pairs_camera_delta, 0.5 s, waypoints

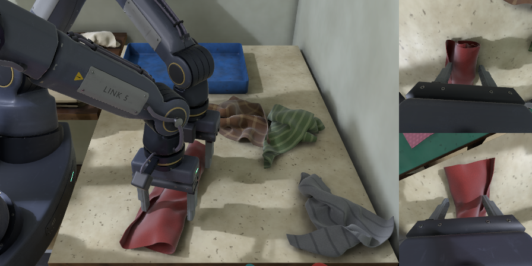R -60 143 781, 0 81 59, -97 -15 21, 81. L -17 56 901, 0 81 59, 97 15 -21, 63. Base. Camera 611, 0 -81 -59

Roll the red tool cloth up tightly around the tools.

R: position x=-1 y=+3 z=+2 | L: position x=+0 y=+3 z=+2
